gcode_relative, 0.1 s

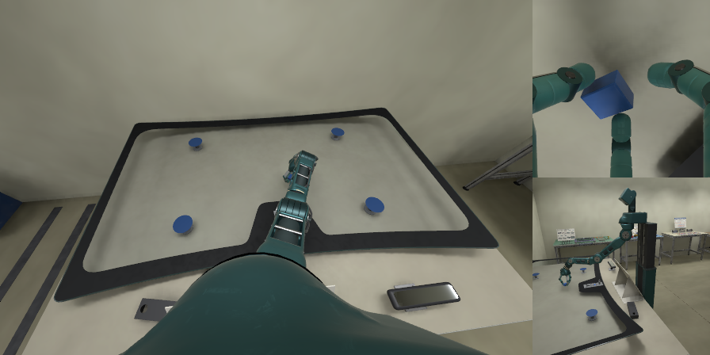R 640 -221 55, 6 6 -100, -97 23 -5, 50, tips 0 -33 152, 29 17 152, -29 17 152. Base. Camera 104 -9 791, 60 -7 -79, -12 -99 0

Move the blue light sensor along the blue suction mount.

G91 G1 X0.0 Y0.0 Z0.0 A0.0 B0.0 C0.0 S43.5
M100 (thumb) 0.0 6.1 0.0
M100 (index) -5.3 -3.4 -0.2
M100 (middle) 4.3 -2.4 0.1
